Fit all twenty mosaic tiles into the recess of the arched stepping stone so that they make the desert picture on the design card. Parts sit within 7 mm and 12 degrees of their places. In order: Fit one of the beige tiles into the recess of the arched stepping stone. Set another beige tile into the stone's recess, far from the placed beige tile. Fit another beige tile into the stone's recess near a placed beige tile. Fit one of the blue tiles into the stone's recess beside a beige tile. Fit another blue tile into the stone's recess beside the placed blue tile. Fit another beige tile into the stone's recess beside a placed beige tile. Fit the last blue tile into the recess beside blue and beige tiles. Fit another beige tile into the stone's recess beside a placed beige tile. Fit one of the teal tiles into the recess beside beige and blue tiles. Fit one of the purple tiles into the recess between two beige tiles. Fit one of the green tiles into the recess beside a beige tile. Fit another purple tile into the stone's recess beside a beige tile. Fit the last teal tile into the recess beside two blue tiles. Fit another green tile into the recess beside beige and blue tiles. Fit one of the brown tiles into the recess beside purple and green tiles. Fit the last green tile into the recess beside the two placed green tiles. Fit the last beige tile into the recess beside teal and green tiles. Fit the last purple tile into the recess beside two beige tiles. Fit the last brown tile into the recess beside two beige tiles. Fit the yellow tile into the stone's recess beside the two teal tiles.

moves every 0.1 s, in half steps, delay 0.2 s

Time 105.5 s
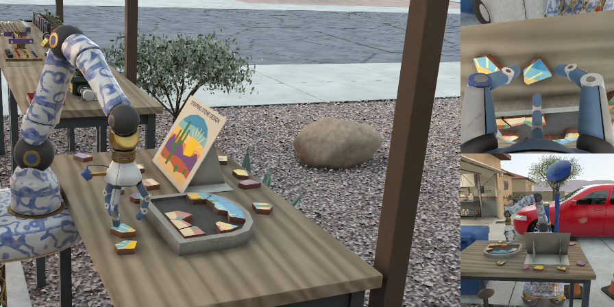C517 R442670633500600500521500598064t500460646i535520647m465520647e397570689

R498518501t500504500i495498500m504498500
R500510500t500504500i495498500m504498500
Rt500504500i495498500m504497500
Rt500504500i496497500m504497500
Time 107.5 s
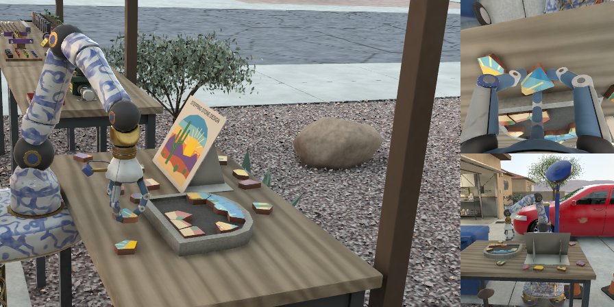C517 R444663633501600500530500595039t500472646i523513646m475514646e394569690

R534484501500536500500
R534492501500538500500m520487490
R536498503500540500500
R536500503500538500500
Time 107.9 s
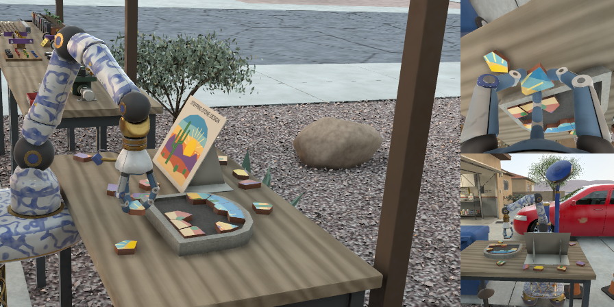C517 R450659633500600500552500585039t500472646i523513646m475514646e399571691

R536500503499538498500
R534500503499538498500
R534500503500540500500
R536498503500540500500e539520512
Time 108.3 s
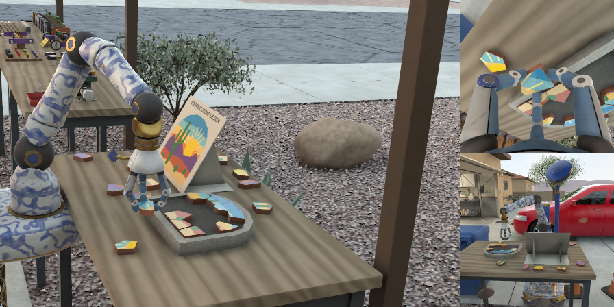C517 R459659634500600500576500565039t500472646i522513646m475514646e406574693

R536498503499538498500e537520513
R536500503499538498500
R535500501500540500500
R535500501500538500500
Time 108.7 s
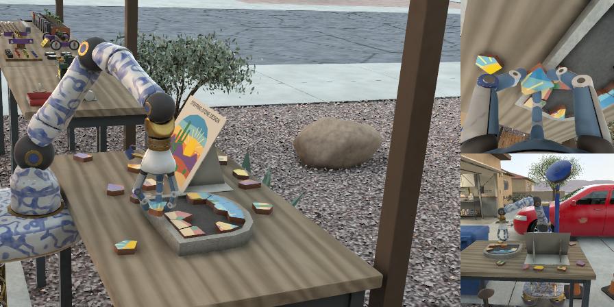C517 R466659635500600500592500540039t500472646i522513646m475514646e414578695

R534500503500538500500
R534498503499538498500i481489491m520486490
R536498503499540498500
R536500503501540498500
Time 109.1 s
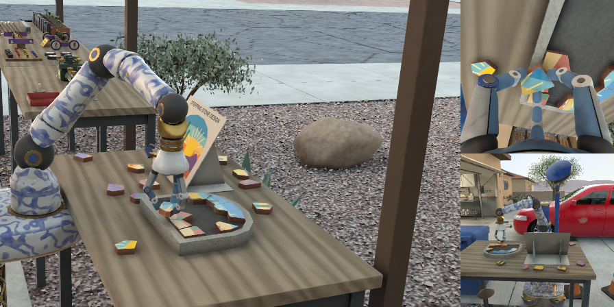C517 R474659636500600500599500513039t500471646i522513646m475514646e420582696

R536500503502538499500
R535500501500538500500
R536500503500538500500e530530504
R534500503499538498500
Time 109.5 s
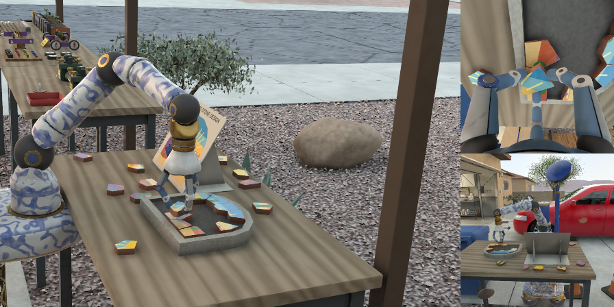C517 R480659636500600500599500488039t500471646i522513646m475514646e426588696

R536498503499540498500
R534498501500540500500
R535500501500538500500i482488491
R536500503500538500500
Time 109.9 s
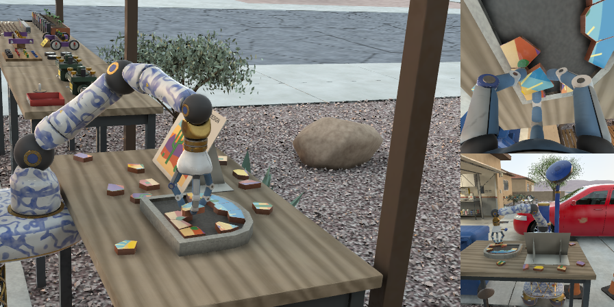C517 R488659637500600500592500460039t500471646i522513646m475513646e432593696

R536498503499540498500
R534500503499538498500
R534500503499538498500
R535500501500538500500
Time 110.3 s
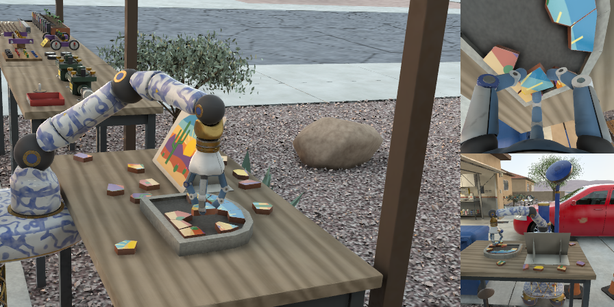C517 R495659638500600500577500436039t500471646i522513646m475513646e436599694

R536500503500540500500
R536500503500538500500
R536498503501538498500
R535500501501538498500
